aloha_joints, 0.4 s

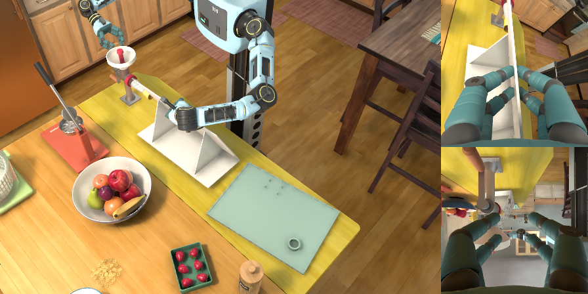R joints 33 73 -42 76 -40 94 -15, 411 -340 194, -12 89 -45, -99 -14 0, 38, tips 19 -27 131, 19 27 131, -19 27 131, -19 -28 131. L joints 52 51 -36 77 117 -106 44, 468 240 264, -28 -75 -60, -87 -7 49, 0, tips 19 7 130, 19 -6 130, -19 -5 131, -19 8 131. Torso joints 857. Base. Camera 1016 1175 1360, -40 -49 -77, -78 62 1
[0.905, 0.888, -0.635, 1.341, 2.037, -1.854, 0.769, 0.00, 0.019, 0.007, 0.130, 0.019, -0.006, 0.130, -0.019, -0.005, 0.131, -0.019, 0.008, 0.131, 0.573, 1.275, -0.740, 1.318, -0.702, 1.646, -0.264, 0.34, 0.019, -0.027, 0.131, 0.019, 0.027, 0.131, -0.019, 0.027, 0.131, -0.019, -0.028, 0.131, 0.857, 0.000, 0.000, 0.000]

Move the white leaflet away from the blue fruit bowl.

[0.755, 0.996, -0.585, 1.531, 2.117, -1.792, 0.789, 0.00, 0.019, -0.010, 0.121, 0.019, 0.020, 0.114, -0.019, 0.023, 0.113, -0.019, -0.020, 0.113, 0.575, 1.273, -0.741, 1.316, -0.704, 1.646, -0.263, 0.34, 0.019, -0.027, 0.131, 0.019, 0.027, 0.131, -0.019, 0.027, 0.131, -0.019, -0.028, 0.131, 0.858, 0.000, 0.000, 0.000]
